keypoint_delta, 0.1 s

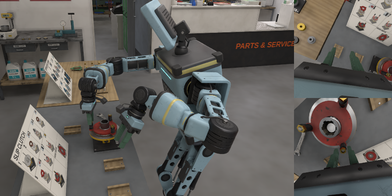R -283 708 1154, 0 100 0, -5 0 -100, 28. L -95 601 829, -46 86 -22, -44 0 90, 45. Base. Camera 855, 1 44 90, 100 -2 0

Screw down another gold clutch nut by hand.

R500500500499500485501500515 L500500500
